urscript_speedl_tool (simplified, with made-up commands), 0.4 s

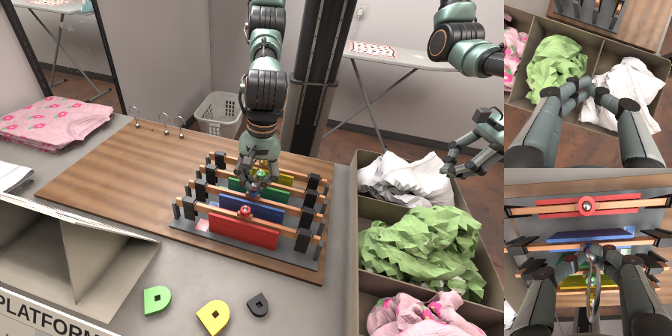R 36 432 455, -1 100 0, -95 0 30, 5, tips 0 -11 145, 12 11 146, -12 12 146. L 460 350 444, -42 91 1, 3 1 100, 0, tips 0 6 144, 12 -3 146, -12 -3 146. Base. Camera 1397, 4 64 76, 100 -6 0

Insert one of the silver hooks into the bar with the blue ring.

right: speedl(in_tool([0.007, 0.005, 0.000, 0.01, -0.01, 2.01]), a=5)
right: rq_move(255)
right: set_thumb([0.000, -0.016, 0.006])
right: set_index([0.000, 0.013, 0.003])
right: set_middle([0.000, 0.013, 0.003])
left: speedl(in_tool([0.000, 0.000, 0.000, 0.00, 0.00, 0.00]), a=5)
left: rq_move(255)
left: set_thumb([0.000, 0.000, 0.000])
left: set_index([0.000, 0.000, 0.000])
left: set_middle([0.000, 0.000, 0.000])
set_base([0.000, 0.000, 0.000])
